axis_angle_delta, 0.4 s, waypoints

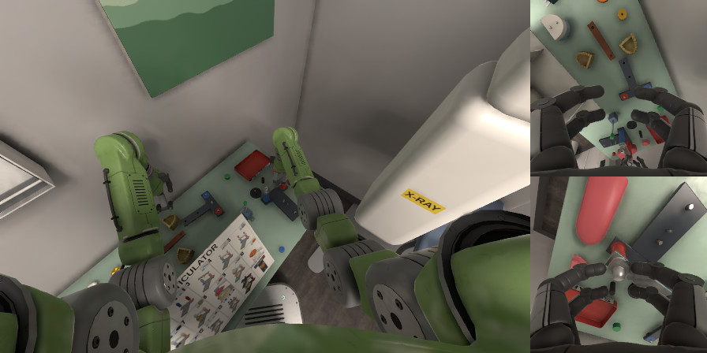R 603 -141 901, 0 1 -100, -95 30 1, 30, tips 18 -23 131, 18 23 130, -18 22 130, -18 -22 131. L 451 291 1063, 1 0 -100, 99 16 0, 37, tips 18 26 130, 18 -26 131, -18 -26 130, -18 26 130. Base. Head -7 56. Camera 105 -8 1656, 56 -7 -83, -12 -99 0

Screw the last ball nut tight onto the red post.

right position: 0.1 -0.1 0.0; rotation: -0.01 0.04 -1.00 2.6; gripper: 1.8; thumb: 0.0 0.3 -0.1; index: 0.0 -0.4 -0.1; middle: 0.0 -0.4 -0.1; ring: 0.0 0.4 -0.1
left position: 0.0 0.0 0.0; gripper: 3.6; thumb: 0.0 -0.1 -0.1; index: 0.0 0.1 -0.1; middle: 0.0 0.1 0.0; ring: 0.0 0.0 0.0
base: 0.0 0.0 0.0
